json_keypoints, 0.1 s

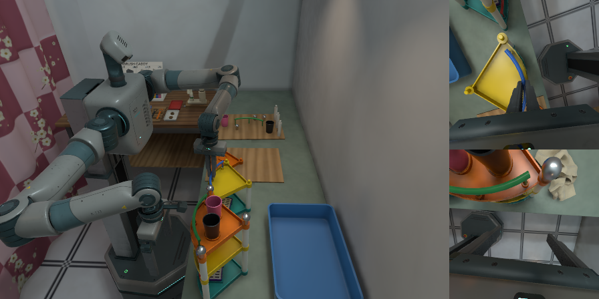R 384 -580 256, 0 0 -100, 0 -100 0, 128. L 459 -135 197, 0 0 -100, -100 8 0, 9. Base. Camera 668 -1091 1031, -12 80 -59, 99 14 -2
{"right": {"points": [384.0, -579.8, 375.6, 383.8, -505.8, 255.6, 383.7, -653.8, 255.6]}, "left": {"points": [459.9, -134.5, 316.9, 445.1, -133.3, 196.9, 473.7, -135.7, 196.8]}, "base": [0.0, 0.0, 0.000]}

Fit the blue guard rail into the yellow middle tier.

{"right": {"points": [383.9, -579.7, 375.6, 383.8, -505.8, 255.5, 383.7, -653.8, 255.6]}, "left": {"points": [459.8, -134.6, 316.2, 446.4, -133.5, 196.3, 472.5, -135.7, 196.2]}, "base": [0.0, -0.1, 0.000]}
